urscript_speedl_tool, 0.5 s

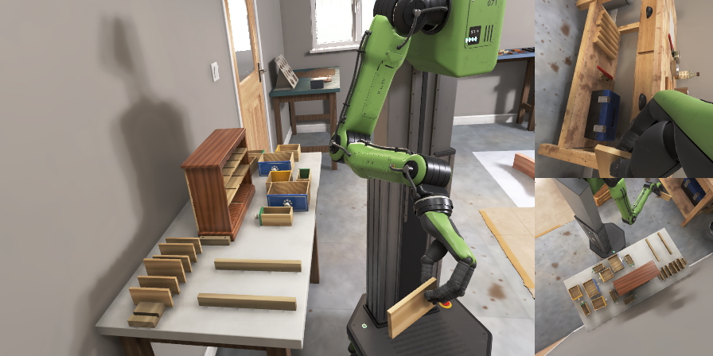R 236 478 479, -56 74 -37, 64 10 -77, 1, tips 16 37 124, 19 54 126, 4 52 124, -12 50 121. Base. Camera 663, -5 42 91, 99 11 0

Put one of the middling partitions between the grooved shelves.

speedl(in_tool([-0.002, -0.003, 0.001, 0.00, 0.00, 0.00]), a=5)
rq_move(255)
set_thumb([0.000, 0.000, 0.000])
set_index([0.000, 0.000, 0.000])
set_middle([0.000, 0.000, 0.000])
set_ring([0.000, 0.000, 0.000])
set_base([-0.089, 0.003, -0.153])
